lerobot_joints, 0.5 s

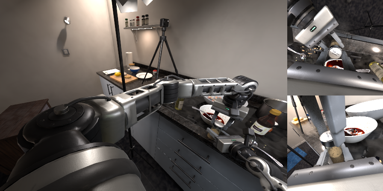R joints 47 6 -60 65 -109 19 -31, 585 132 49, 51 80 -31, 84 -54 0, 38. L joints 83 15 -78 53 -101 94 -137, 582 126 106, -1 -1 -100, -11 99 -1, 43. Torso joints 479. Base. Head 55 32. Camera 91 73 474, 49 69 -53, 82 -57 0
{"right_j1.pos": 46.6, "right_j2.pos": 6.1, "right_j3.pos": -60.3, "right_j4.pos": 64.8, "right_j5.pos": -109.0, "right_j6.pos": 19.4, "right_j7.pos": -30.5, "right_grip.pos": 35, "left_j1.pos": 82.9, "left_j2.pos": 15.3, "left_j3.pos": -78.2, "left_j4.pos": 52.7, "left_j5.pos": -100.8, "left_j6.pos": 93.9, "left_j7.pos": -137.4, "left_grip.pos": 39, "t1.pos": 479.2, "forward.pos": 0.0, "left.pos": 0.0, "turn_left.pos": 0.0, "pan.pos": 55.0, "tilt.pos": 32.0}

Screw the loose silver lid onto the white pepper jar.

{"right_j1.pos": 46.5, "right_j2.pos": 6.1, "right_j3.pos": -60.2, "right_j4.pos": 64.9, "right_j5.pos": -109.8, "right_j6.pos": 19.3, "right_j7.pos": -29.8, "right_grip.pos": 30, "left_j1.pos": 82.9, "left_j2.pos": 15.3, "left_j3.pos": -78.2, "left_j4.pos": 52.7, "left_j5.pos": -100.8, "left_j6.pos": 93.9, "left_j7.pos": -136.9, "left_grip.pos": 34, "t1.pos": 479.3, "forward.pos": 0.0, "left.pos": 0.0, "turn_left.pos": 0.0, "pan.pos": 55.0, "tilt.pos": 32.0}
